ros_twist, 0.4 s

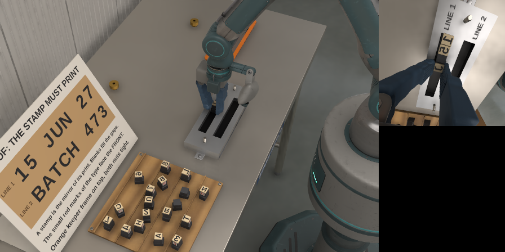R 461 -106 38, -2 2 -100, -94 33 3, 17. Base. Camera 446 913 1129, 6 -65 -76, -100 -10 0

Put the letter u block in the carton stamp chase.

twist: {linear: {x: -0.003, y: 0.001, z: 0.001}, angular: {x: 0.00, y: 0.00, z: 0.00}}
gripper: {position: 0.032}
cmd_vel: {linear: {x: 0.000, y: 0.000}, angular: {z: 0.000}}
